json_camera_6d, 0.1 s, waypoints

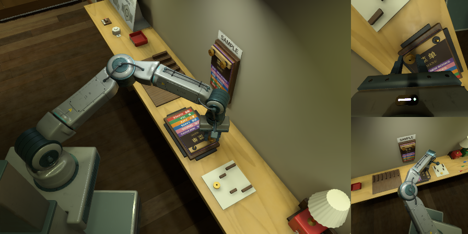R 148 85 1118, 1 62 78, -100 -3 3, 35. Base. Camera 984, -1 -61 -79
{"arm": {"position": [0.148, 0.085, 1.118], "rotation": [-0.046, 0.783, -0.620, -0.999, -0.031, 0.035], "gripper": 0.035}, "base": [0.000, 0.000, 0.000]}

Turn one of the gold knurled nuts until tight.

{"arm": {"position": [0.148, 0.085, 1.118], "rotation": [0.770, 0.495, -0.402, -0.637, 0.611, -0.469], "gripper": 0.035}, "base": [0.000, 0.000, 0.000]}
